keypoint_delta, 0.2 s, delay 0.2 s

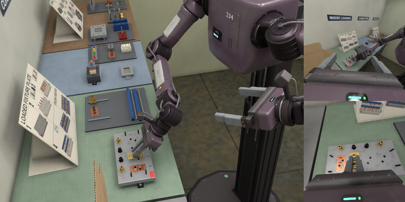R -128 932 923, -67 74 -9, -14 0 99, 9. L 163 533 676, -74 29 61, 63 -3 78, 110. Base. Camera 991, -4 60 80, 100 7 0

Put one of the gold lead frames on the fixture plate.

R498508501501501508503501491 L500499501500501501499501501 B500500500
